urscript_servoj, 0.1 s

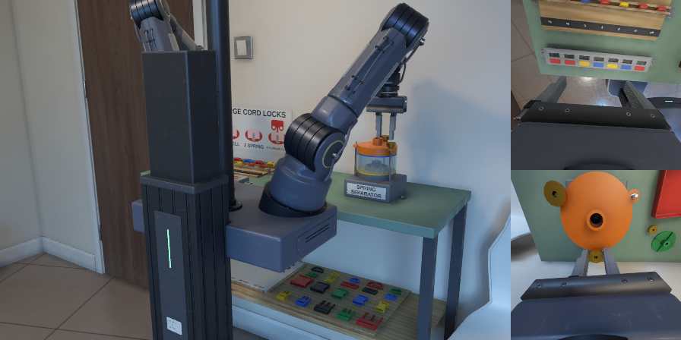R joints 11 34 28 83 -36 74 -159, 518 -195 173, 0 0 -100, -10 100 0, 27. L joints 11 0 -16 105 -19 67 -20, 332 415 197, 0 0 -100, 0 -100 0, 110. Torso joints 476. Base. Camera -914 -741 442, 78 57 -24, 58 -81 -2
servoj([0.1840, 0.5932, 0.4899, 1.4571, -0.6328, 1.2987, -2.7746]) # right
rq_move(192) # right
servoj([0.1893, 0.0035, -0.2730, 1.8366, -0.3398, 1.1628, -0.3478]) # left
rq_move(0) # left
set_torso([0.476])
set_base([0.000, 0.000, 0.0000])

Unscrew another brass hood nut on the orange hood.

servoj([0.1821, 0.5924, 0.4872, 1.4563, -0.6335, 1.2981, -2.7689]) # right
rq_move(157) # right
set_base([0.000, 0.000, 0.0001])
